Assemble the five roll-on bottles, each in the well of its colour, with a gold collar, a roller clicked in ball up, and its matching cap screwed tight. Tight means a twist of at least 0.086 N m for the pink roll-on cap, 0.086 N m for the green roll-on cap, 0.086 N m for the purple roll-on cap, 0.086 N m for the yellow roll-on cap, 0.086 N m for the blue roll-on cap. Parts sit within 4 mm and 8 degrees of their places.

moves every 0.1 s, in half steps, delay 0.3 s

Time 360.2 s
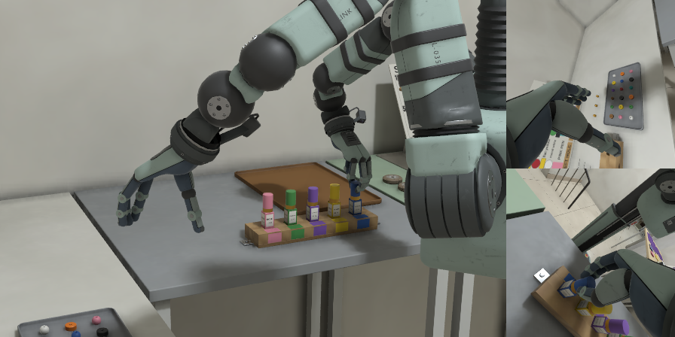C517 R555639679501600501546500411012t511527604i520550604m505554605r491536547e572548654 L469598516500600499592500461081t513510603i518411604m503411605r489410602e548513516

Ri500501500
R501500497t500499499i500501500m500501499
R503498497501496502500t500497500i500503501m500503500
R504498499501474502500t501494500i500506500m500505499r500499502
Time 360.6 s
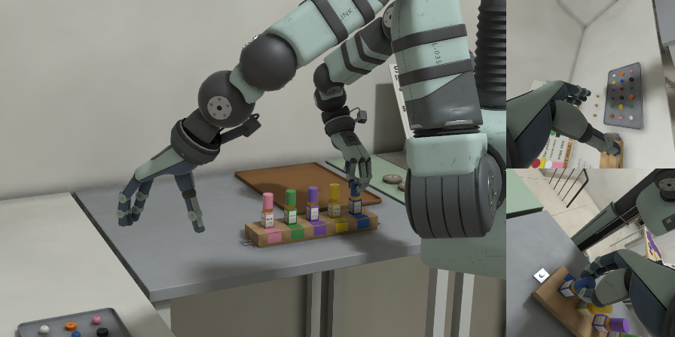C517 R555639679501600501544500410015t510525604i520550604m504555606r491536547e572549655 L469598516500600499592500461081t513510603i518411604m503411605r489410602e548513516

R501498497500448500500i499508501m500503500r500499504
R501498497500420500500t502497501i499506501m500501500r500500505
R499498498502404499500i500502500m500499500r500499505
R501498496502410499500i500500501r500499504
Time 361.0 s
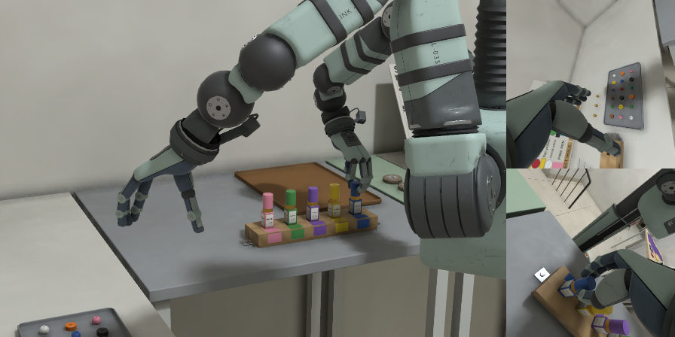C517 R555639679500600500550501414021t510523604i520553604m505558605r491536547e571548654 L469598516500600499592500461081t513510603i518411604m503411605r489410602e548513516

R503498497500430500500i500499500r500499503
R504498499500462500500r500499502
hold
R500498500500498500500r500500501
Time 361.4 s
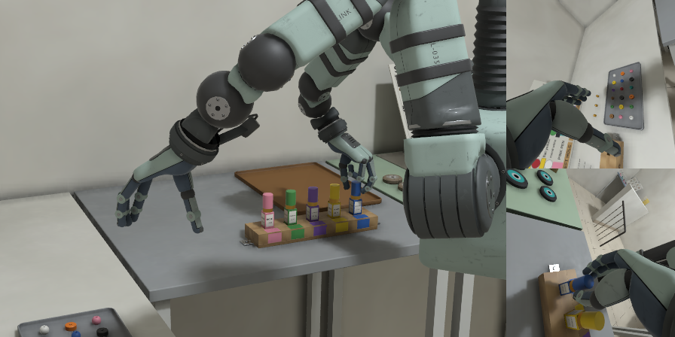C517 R554639679500600501591500458027t512519605i520559605m505559605r491535553e557544641 L469599515500600499592500461081t513510603i518411604m503411605r489410602e548513516

hold
hold
hold
R500500500t500503500i500499500m500499500
